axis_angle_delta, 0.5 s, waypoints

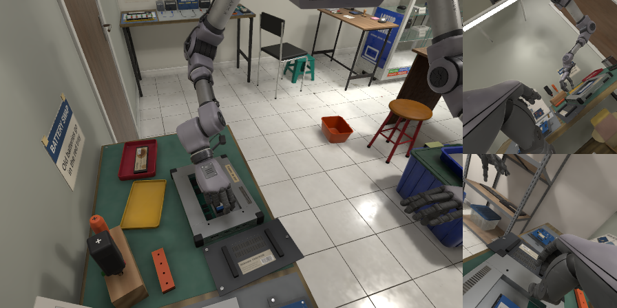R 368 -360 93, 19 14 -97, 91 33 23, 31, tips 15 24 124, 23 70 125, 5 70 125, -11 40 67, -27 37 60. L 508 104 160, 0 -68 -73, 0 73 -68, 96, tips 15 12 123, 26 -105 124, 5 -106 125, -16 -106 122, -40 -102 103. Base. Camera 827 -393 688, -75 9 -66, 12 99 0

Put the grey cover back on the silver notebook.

right position: 4.3 0.9 0.0; rotation: 0.04 -0.14 -0.99 35.5; gripper: 3.1; thumb: -0.1 0.0 0.1; index: 0.0 0.0 0.0; middle: 0.0 -0.1 0.0; ring: 0.0 0.0 -0.1; little: 0.0 0.0 0.0
left position: 0.0 0.0 0.0; thumb: 0.0 0.0 0.0; index: 0.0 0.0 0.0; middle: 0.0 0.0 0.0
